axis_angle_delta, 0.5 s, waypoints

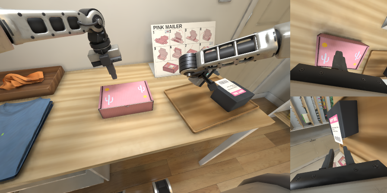R 457 -411 930, 18 -84 -51, -11 50 -86, 30. L 547 28 942, 1 -14 -99, 0 -99 14, 0. Base. Head -13 46. Camera 119 -18 1229, 68 -15 -72, -22 -98 0

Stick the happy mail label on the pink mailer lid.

right position: 0.1 -0.6 -0.1; rotation: -0.38 -0.09 -0.92 1.5; gripper: 2.7
left position: 0.0 0.0 0.0
base: 0.0 0.0 0.0
